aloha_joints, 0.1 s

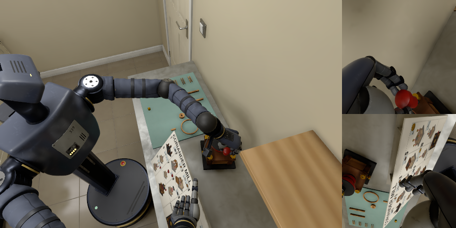R joints 89 14 -61 49 -72 97 -62, 623 8 374, -24 94 -24, 1 -25 -97, 96, tips 15 -12 123, 21 106 124, 4 106 125, -13 107 122, -28 104 102. L joints 74 34 -59 79 41 -86 43, 691 252 250, -1 9 -100, -98 -18 -1, 24, tips 15 -24 125, 24 -63 126, 6 -63 125, -10 -43 56, -22 -42 51. Torso joints 760. Base. Camera 660 -136 1019, -29 50 -82, 91 41 -7
[1.289, 0.601, -1.022, 1.386, 0.724, -1.500, 0.751, 0.25, 0.015, -0.024, 0.125, 0.024, -0.063, 0.126, 0.006, -0.063, 0.125, -0.010, -0.043, 0.056, -0.022, -0.042, 0.051, 1.549, 0.247, -1.072, 0.859, -1.257, 1.699, -1.084, 1.00, 0.015, -0.012, 0.123, 0.021, 0.106, 0.124, 0.004, 0.106, 0.125, -0.013, 0.107, 0.122, -0.028, 0.104, 0.102, 0.760, 0.000, 0.000, 0.000]

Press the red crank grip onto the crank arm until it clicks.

[1.289, 0.600, -1.022, 1.385, 0.724, -1.500, 0.751, 0.09, 0.016, -0.040, 0.121, 0.022, -0.052, 0.123, 0.006, -0.057, 0.123, -0.011, -0.043, 0.056, -0.022, -0.042, 0.050, 1.549, 0.247, -1.072, 0.859, -1.257, 1.699, -1.084, 1.00, 0.015, -0.012, 0.123, 0.021, 0.106, 0.124, 0.004, 0.106, 0.125, -0.013, 0.107, 0.122, -0.028, 0.104, 0.102, 0.760, 0.000, 0.000, 0.000]
